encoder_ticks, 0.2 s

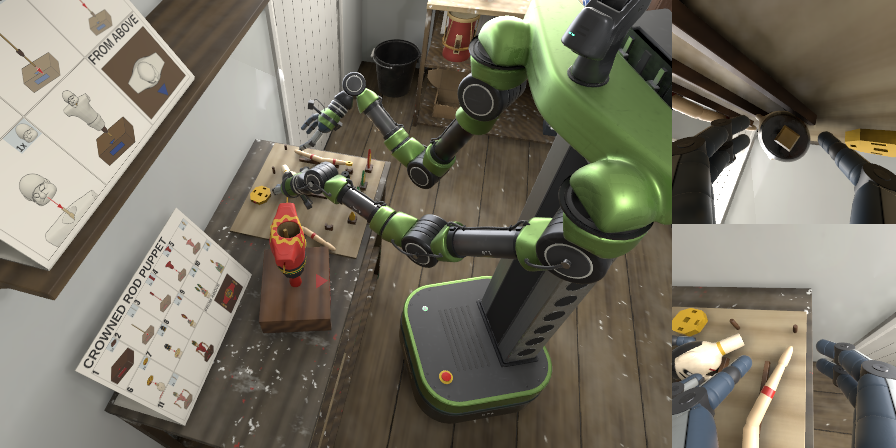R joints 52 14 109 60 -105 63, 520 -540 839, 68 -19 -71, -26 -96 0, 70, tips 0 -44 145, 12 43 147, -12 43 147. L joints -48 43 54 -18 -47 -86, 585 -400 792, 9 -77 -63, 94 27 -20, 74, tips 0 46 146, 12 -45 147, -12 -45 147. Torso joints 457. Base. Camera 560 616 1877, -7 -60 -80, -99 15 -4
2641,2209,3288,2731,854,2762,70,0,-44,145,12,43,147,-12,43,147,1499,2532,2663,1844,1514,1071,74,0,46,146,12,-45,147,-12,-45,147,457,0,0,2048

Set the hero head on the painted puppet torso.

2641,2208,3288,2732,854,2762,70,0,-44,145,12,43,147,-12,43,147,1497,2537,2649,1838,1523,1078,73,0,44,146,12,-43,147,-12,-43,147,457,0,0,2048
